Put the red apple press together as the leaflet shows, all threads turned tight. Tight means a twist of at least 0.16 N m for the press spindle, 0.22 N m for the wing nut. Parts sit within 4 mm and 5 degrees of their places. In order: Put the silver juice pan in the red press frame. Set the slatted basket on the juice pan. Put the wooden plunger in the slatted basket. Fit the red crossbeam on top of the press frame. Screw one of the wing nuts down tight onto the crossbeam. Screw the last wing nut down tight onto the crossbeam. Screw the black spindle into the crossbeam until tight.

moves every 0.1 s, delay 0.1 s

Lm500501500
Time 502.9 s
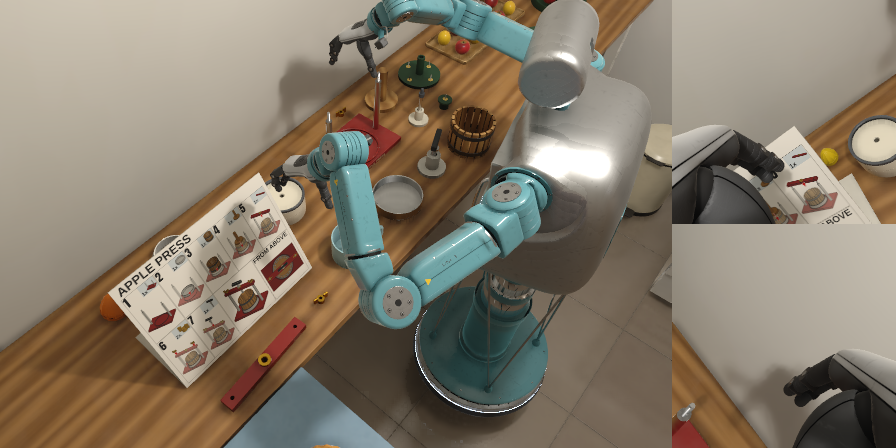C553 R510714538500600500413500549096t515488623i521606624m504606625e583699566 L483720439500600500587500452096t515512623i521394624m504394625e524713371

L503503503501503500500t500494501i500506501m500506500
L506506506501507500500t500489501i500511501m500512500
L510510511502512501500t500488501i500512501m500512500
L514514515504516501500t500487500i500512500m500512500
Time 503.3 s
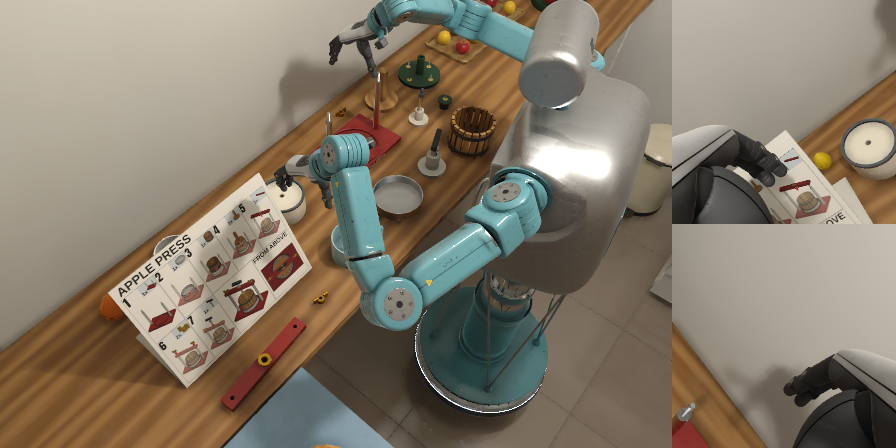C553 R510714538500600500413500548096t515488623i521606624m504606625e583699566 L484722441500600501584501446086t515504624i521403626m504402625e524714370

L517517517504518501500t500488500i500511500m500512500
L517517517504518501500t500488500i500511500m500512500
L516517518505519501500t500487500i500511500m500512500
L516517518505519501500t500489500i500511500m500512500
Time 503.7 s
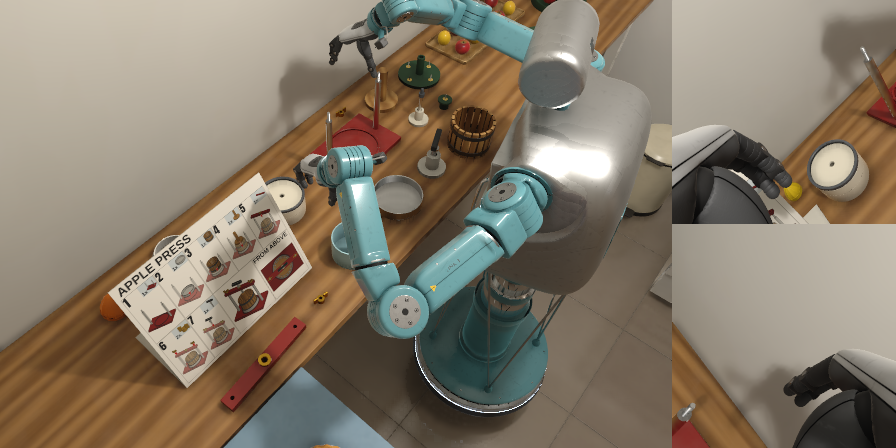C553 R510714538500600500413500548096t515488623i521606624m504606625e583699566 L491729448499600507567506426058t515489624i521417626m504417625e527716367

L517517517504519501500t500490500i500512500m500512500
L517517517504519501500t500492500i500506500m500505500
L516517518504519501500t500498500i500505500m500505500
L516517518504519501500t500497500
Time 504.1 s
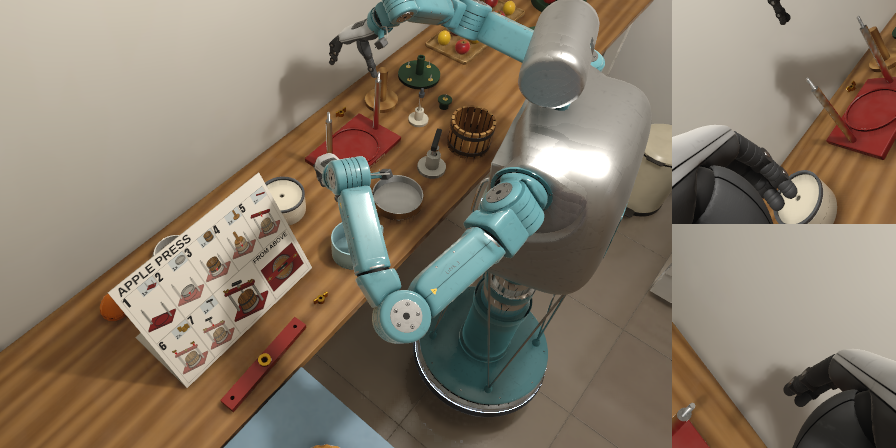C553 R510714538500600500413500549096t515488623i521606624m504606625e583699566 L498736456500599513544512411034t515478625i521429626m504429625e529720366

L516517518504519501500t500498499i500504499
L516517517504519500500t501490498i500508498m500504499
L516517517504518500500t500498500i500502500m500501500
L516516518505518501500t500501501i500498501m500499500
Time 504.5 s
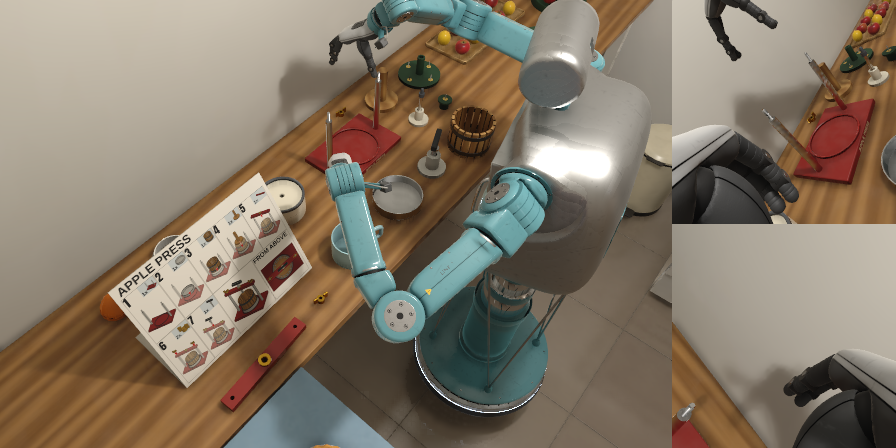C553 R510714538500600500413500549096t515488623i521606624m504606625e583699566 L505743464503598518517518403024t516472623i521435624m504433625e528725368

L516517518505519501500
L516517518504519501500
L516517518504519501500i500499500
L516517518504519501500
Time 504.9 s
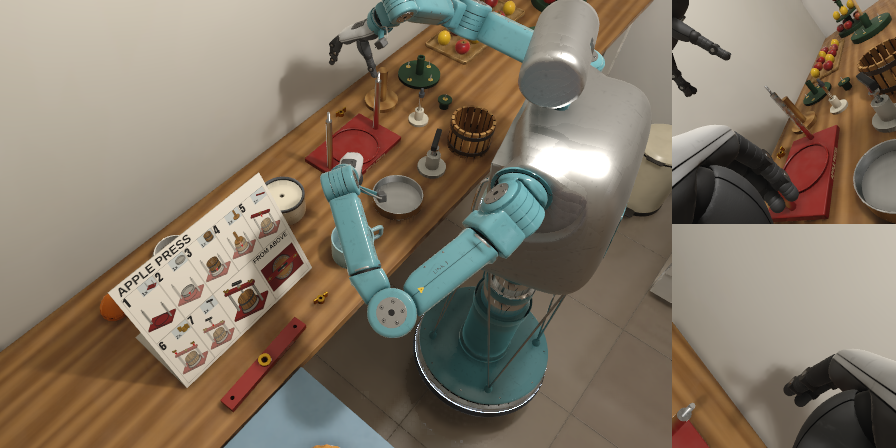C553 R510714538500600500413500549096t515488623i521606624m504606625e583699566 L511750472507597524490524403029t515475625i521432626m504431625e527733374

L516518517504519501500
L515518517504519502500
L514519516504519501500
L513520516504518500500
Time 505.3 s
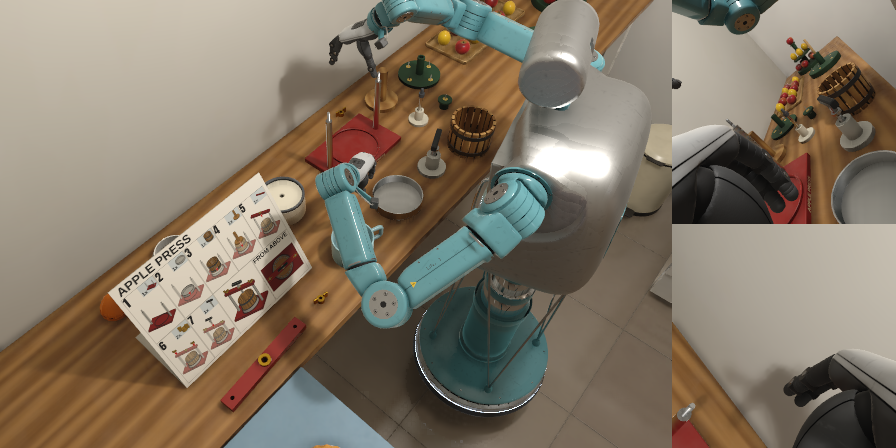C553 R510714538500600500413500549096t515488623i521606624m504606625e583699566 L518758480512596527463529412029t515475625i521431626m504431625e526741383

L513522514503518498500
L512523513503519498500
L510524513503519498500
L509525512503519498500
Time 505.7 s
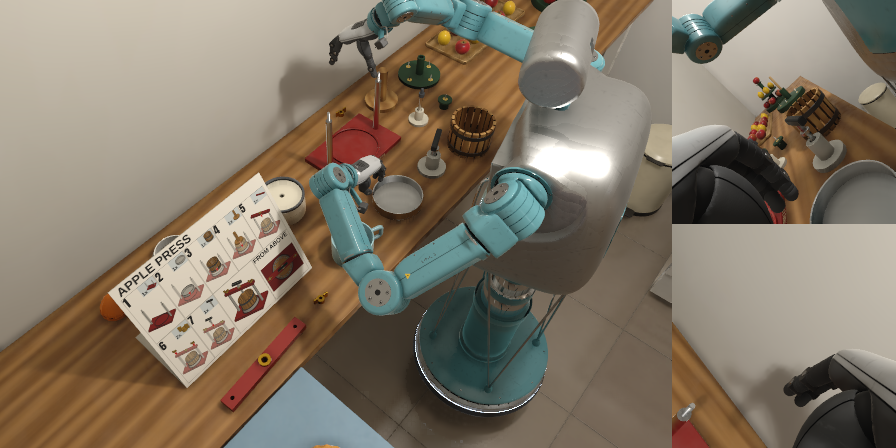C553 R510714538500600500413500549096t515488623i521606624m504606625e583699566 L523767486522594527442535427029t515475625i521431626m504431625e525747394

L506526509502518498500
L504526507502518498500
L502523504502516498500
L501518502501512498500
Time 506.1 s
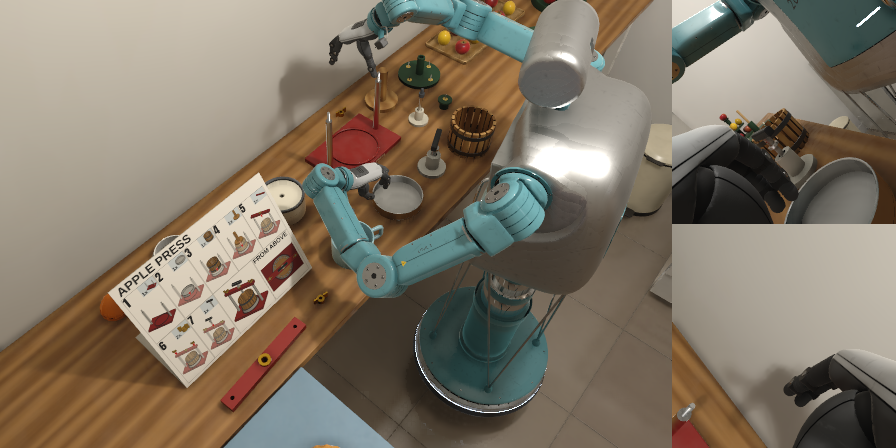C553 R510714538500600500413500549096t515488623i521606624m504606625e583699566 L526778490532592523426539446029t515475625i521431626m504431625e525751406

L500510501500507499500
L500504500
hold
hold
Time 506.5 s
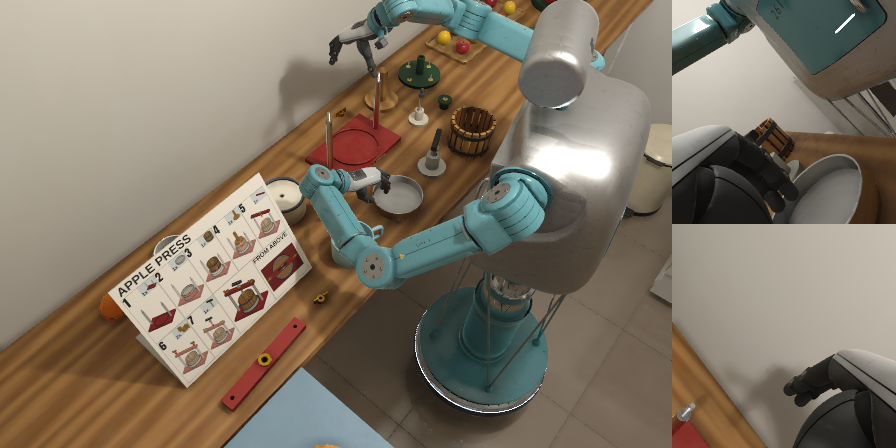C553 R510714538500600500413500549096t515488623i521606624m504606625e583699566 L526782490535591521422541453029t515475625i521431626m504431625e525752412

L500501500t500498500i500501500
L499505500t500494500i500506500m500505500
L499509499
L500514499t500494500i500506500m500505500
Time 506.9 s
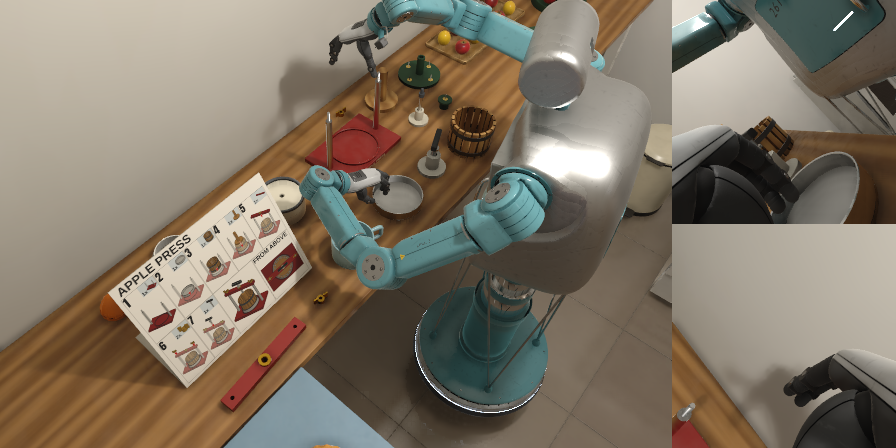C553 R510714538500600500413500549096t515488623i521606624m504606625e583699566 L526783490535591521422541453023t515472625i521435626m504433625e525752412

L500517499t500495500i500506500m500505500
L500517500t500495500i500506500m500505500
L500515500t500495500i500506500m500505500
L500512500t499495500i500507500m500505500
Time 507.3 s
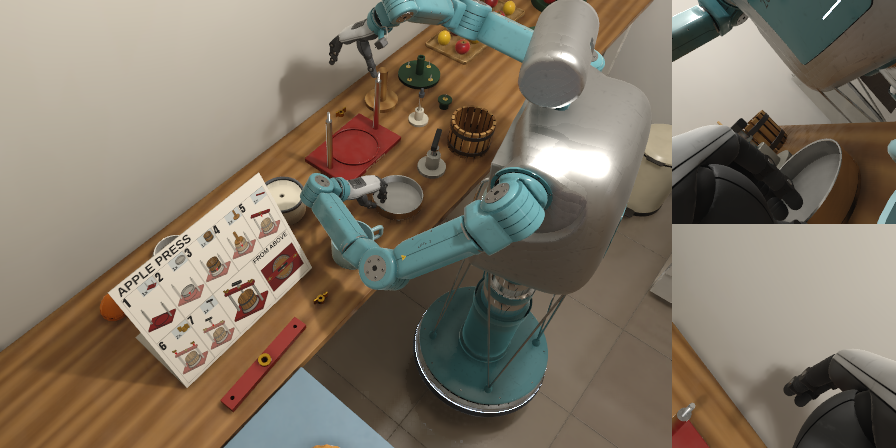C553 R510714538500600500413500549096t515488623i521606624m504606625e583699566 L526790489535591521422541453010t516466625i521442626m504440625e526754413

L500508500t499495500i500507500m500505500
Lt500494500m500505500
L500501500t500499500i500503499m500505500
Lt500496499i500506498m500501499
